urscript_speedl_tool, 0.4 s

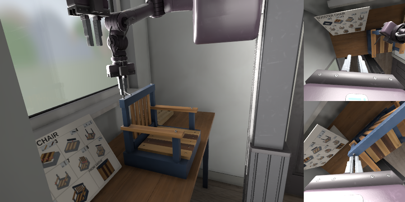R -137 177 762, 0 100 -1, 88 0 48, 5. L -173 -29 574, 0 100 0, 62 0 79, 20. Base. Camera 546, -2 29 96, 100 7 0

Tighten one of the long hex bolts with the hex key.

speedl(in_tool([0.000, -0.004, 0.000, 0.01, 0.00, 0.73]), a=5) # right
rq_move(245) # right
speedl(in_tool([0.000, -0.001, 0.000, 0.00, 0.00, 0.00]), a=5) # left
rq_move(208) # left
set_base([0.000, 0.000, 0.000])
